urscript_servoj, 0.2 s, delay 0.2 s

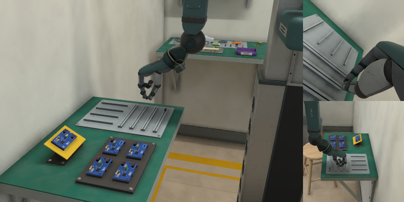R joints 94 56 123 -43 -1, 36 -489 49, -2 -13 -99, -7 -99 14, 0, tips 15 36 124, 16 55 126, 7 44 72. Torso joints 755. Base. Camera 890 -252 427, -88 -23 -41, -25 97 0
servoj([1.6487, 0.9778, 2.1386, -0.7568, -0.0132])
rq_move(255)
set_thumb([0.015, 0.036, 0.124])
set_index([0.016, 0.055, 0.126])
set_middle([0.007, 0.044, 0.072])
set_torso([0.755])
set_base([0.000, 0.000, 0.0000])

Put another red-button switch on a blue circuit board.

servoj([1.6442, 0.9796, 2.1398, -0.7611, -0.0112])
set_thumb([0.016, 0.038, 0.124])
set_index([0.016, 0.053, 0.125])
set_base([0.007, 0.000, 0.0000])
